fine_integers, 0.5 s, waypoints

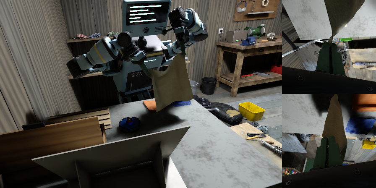R 503 -160 286, 21 45 -87, -98 5 -21, 2. L 542 46 369, 45 -10 -89, -65 64 -40, 2. Base. Camera 1261 -553 558, -83 38 -42, 44 89 -7
50264,-16022,28604,-18721,18713,2344,186,54164,4555,36885,-11208,24915,-4028,184,0,0,0

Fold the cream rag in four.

50179,-16302,30302,-19252,19095,601,0,53404,5798,35039,-14509,23936,-4219,3,1,-1,2
